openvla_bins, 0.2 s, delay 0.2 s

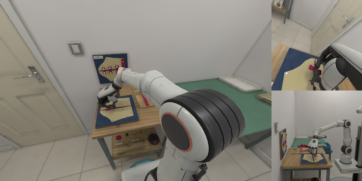R -198 123 667, 1 80 60, -99 -8 11, 0, tips 25 52 154, 27 79 156, 9 64 89, -15 61 80, -31 60 72. Base. Head -14 37. Camera 553, 0 -80 -60

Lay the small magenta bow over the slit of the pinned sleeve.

121 131 135 129 112 117 0 128 128 128 128 128 128 128 128 128 128 128 128 128 128 128 128 128 128 128 128
